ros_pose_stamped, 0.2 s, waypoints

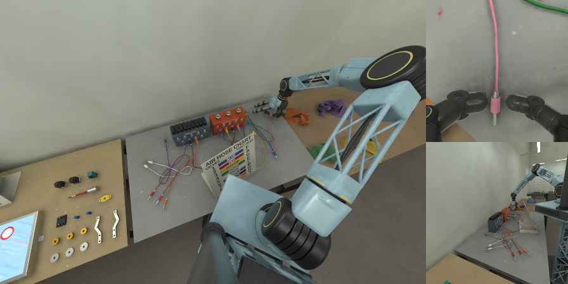R 784 101 23, 0 3 -100, -6 100 3, 22, tips 0 -24 158, 30 125 157, 0 22 160, -30 125 157. Camera -2 229 867, 42 19 -89, 40 -92 0
pose: {position: {x: 0.7836, y: 0.1007, z: 0.0230}, orientation: {x: 0.031, y: -0.999, z: -0.016, w: 0.001}}
gripper: {position: 0.0223}
thumb: {thumb_x: 0.0000, thumb_y: -0.0239, thumb_z: 0.1583}
index: {index_x: 0.0303, index_y: 0.1246, index_z: 0.1568}
middle: {middle_x: 0.0000, middle_y: 0.0217, middle_z: 0.1600}
ring: {ring_x: -0.0303, ring_y: 0.1246, ring_z: 0.1568}

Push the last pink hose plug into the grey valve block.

pose: {position: {x: 0.7815, y: 0.1007, z: 0.0068}, orientation: {x: 0.029, y: -0.999, z: -0.017, w: -0.001}}
gripper: {position: 0.0224}
thumb: {thumb_x: 0.0000, thumb_y: -0.0243, thumb_z: 0.1582}
ring: {ring_x: -0.0303, ring_y: 0.1248, ring_z: 0.1569}
